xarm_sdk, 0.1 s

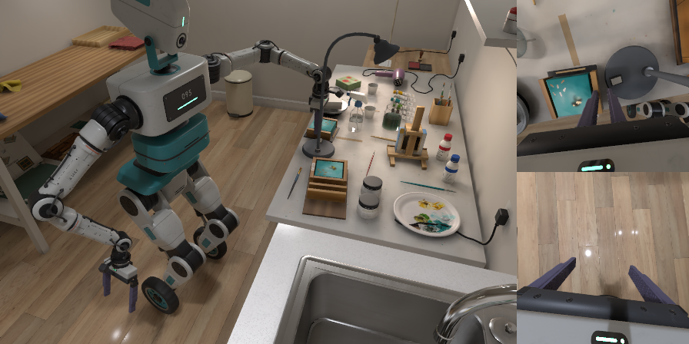R 48 -427 428, 0 -34 -94, -100 0 0, 128. L 416 505 808, 0 2 -100, 14 -99 -2, 21. Base. Camera 963 -838 1651, -43 67 -60, 85 53 -2
right.set_servo_cartesian([48.3, -427.1, 428.3, -179.8, -19.8, -89.8])
right.set_gripper_position(850)
left.set_servo_cartesian([416.4, 505.1, 807.6, -179.0, 0.0, 8.0])
left.set_gripper_position(140)
base.move(0.0, 0.0, 0.0)

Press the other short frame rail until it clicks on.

right.set_servo_cartesian([48.4, -427.0, 430.0, -180.0, -19.9, -89.7])
left.set_servo_cartesian([415.4, 505.4, 810.6, -180.1, 0.1, 7.8])
left.set_gripper_position(139)
